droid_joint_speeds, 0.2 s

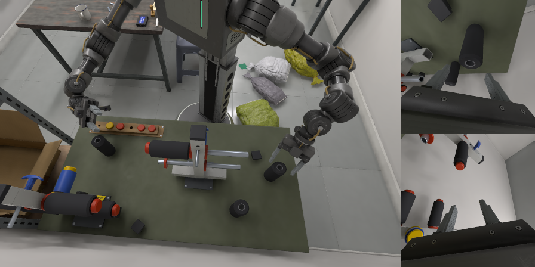R joints 48 15 -47 54 -41 59 74, 622 -9 293, 4 92 39, -73 -24 64, 52. L joints -51 44 60 119 -66 -18 76, 270 609 160, 57 5 -82, -10 100 -1, 81. Torso joints 835. Base. Camera 651 505 884, -35 -29 -89, -64 77 0

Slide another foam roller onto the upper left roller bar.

[0.00, 0.00, 0.00, 0.00, 0.00, 0.00, 0.00, 0.52, 0.10, -0.08, -0.19, -0.12, 0.12, -0.07, -0.21, 0.26, 0.000, 0.000, 0.000, 0.00]
